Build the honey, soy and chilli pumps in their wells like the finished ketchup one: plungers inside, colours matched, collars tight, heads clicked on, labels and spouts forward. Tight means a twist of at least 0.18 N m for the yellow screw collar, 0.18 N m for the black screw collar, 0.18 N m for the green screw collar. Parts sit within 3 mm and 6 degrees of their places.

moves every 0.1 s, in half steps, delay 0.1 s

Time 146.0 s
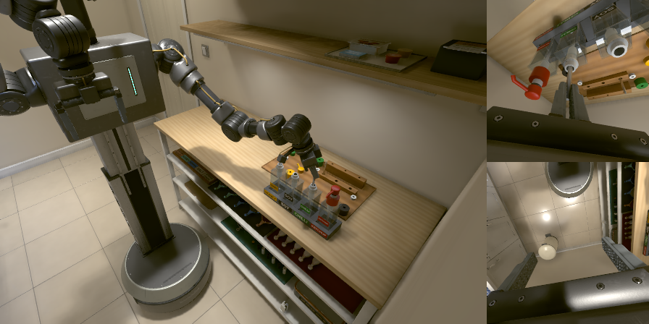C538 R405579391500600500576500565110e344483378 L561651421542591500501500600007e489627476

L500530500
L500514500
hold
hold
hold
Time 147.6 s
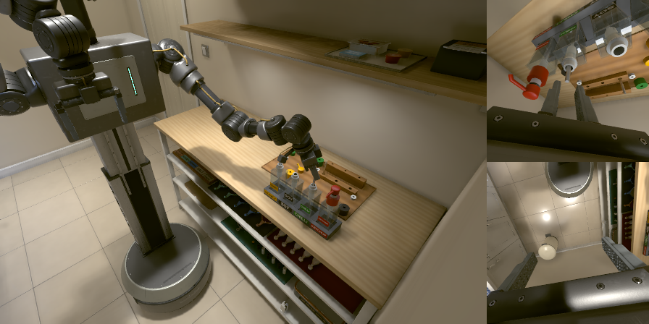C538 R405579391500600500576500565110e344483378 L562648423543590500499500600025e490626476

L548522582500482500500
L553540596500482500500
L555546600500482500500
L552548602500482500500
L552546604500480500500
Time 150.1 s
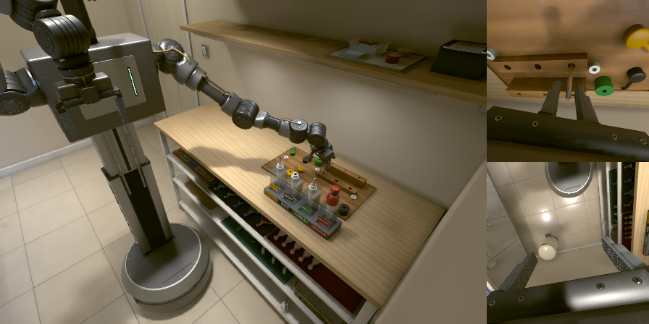C538 R405579391500600500576500565110e344483378 L593684479539591517460500592025e499622495

hold
hold
L500500500500500500475
hold
hold
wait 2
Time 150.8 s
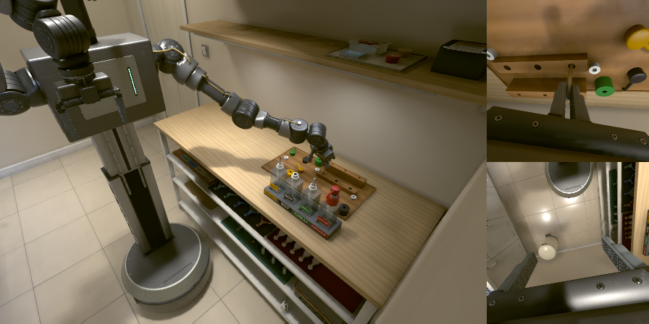C538 R405579391500600500576500565110e344483378 L593685480539591517460500592008e499622495

L500498500
L500488500
L500470500
L500454500500502498500
L500446500500504496500
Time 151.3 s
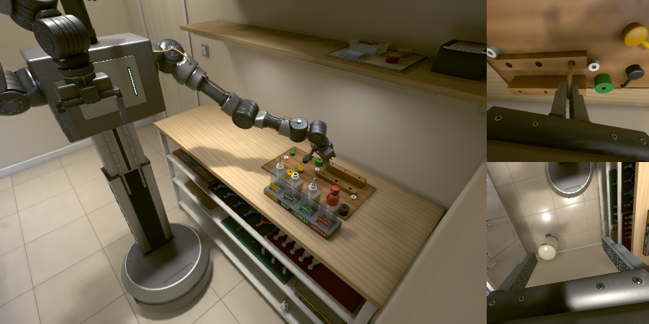C538 R405579391500600500576500565110e344483378 L593681480539591517460500592007e498623495

L497438490505514492500
L488430475513526487500
L478428452515534481500
L465430433515536481500
L456436420511532485500
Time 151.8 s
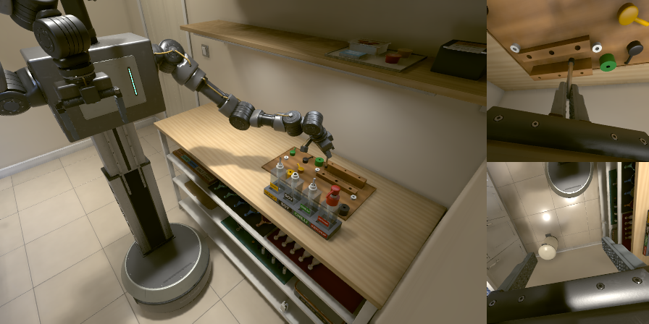C538 R405579391500600500576500565110e344483378 L590665473551585516477496597007e495628501

L450446414507526490500
L449456412500522494500
L448464416496516500500
L461474437496510502500
L478486468
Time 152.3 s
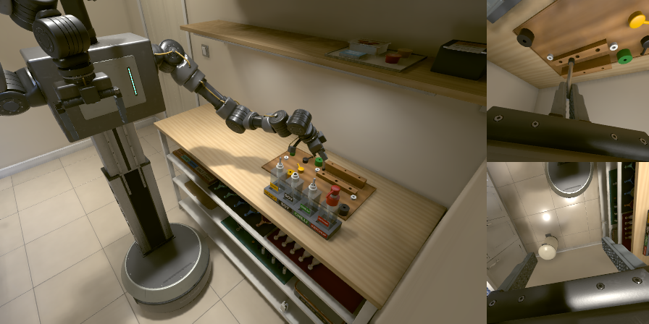C538 R405579391500600500576500565110e344483378 L578653453558581507496494600007e491631500

hold
L500500500
hold
hold
hold
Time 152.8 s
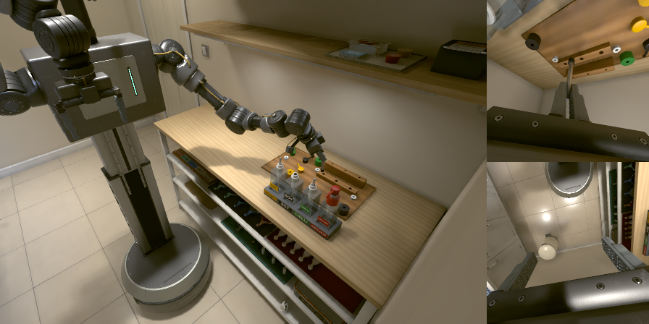C538 R405579391500600500576500565110e344483378 L577652451558581506497494600007e491632499

B495500500
B483500500
B470500500
B463500500
B468500500
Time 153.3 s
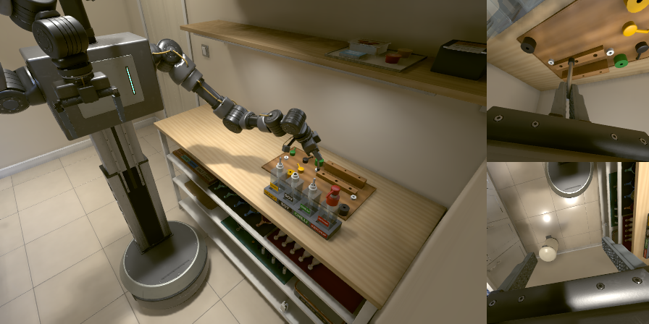C538 R399579398500600500576500565110e337483386 L570653458558581507497494600007e484631507

B482500500
hold
hold
hold
hold
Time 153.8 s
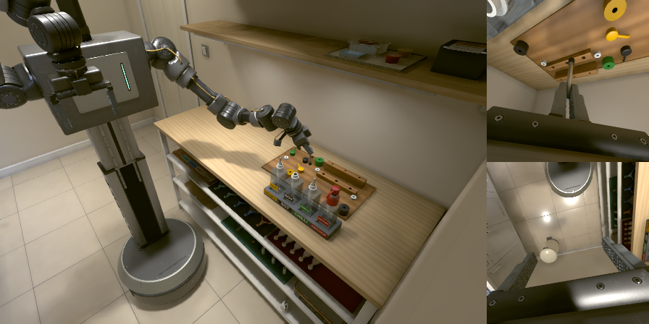C538 R396579401500600501576500565110e334483389 L568653461558581507497494600007e481632510

hold
hold
hold
hold
hold
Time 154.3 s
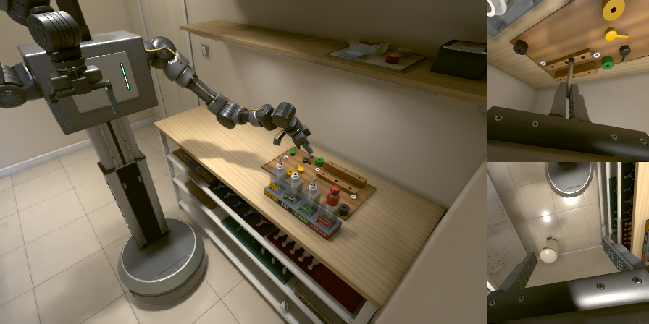C538 R394578403500600500576500566110e334483389 L566652463558581506497495600007e481632510

hold
L481484481498500504500
L461470459495500510500
L447460436493502514500
L445460426493502517500
